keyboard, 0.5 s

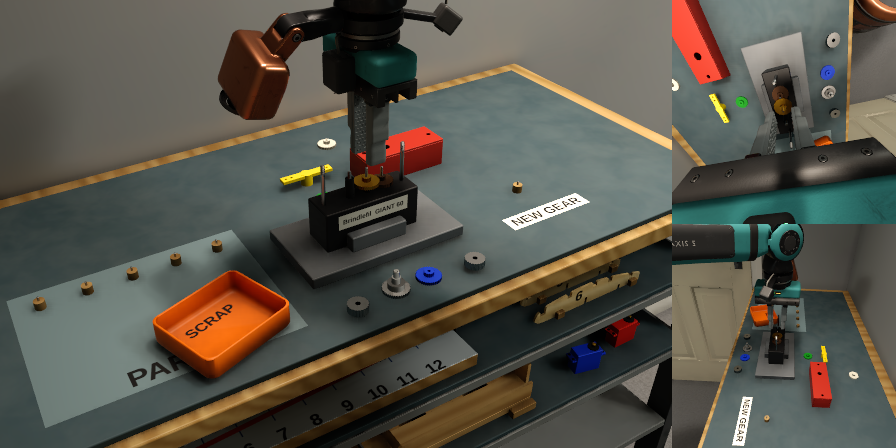R 26 388 719, 0 100 -1, 49 -1 -87, 22. Camera 520, -1 56 83, 100 2 0

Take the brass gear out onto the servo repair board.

> a1 f21
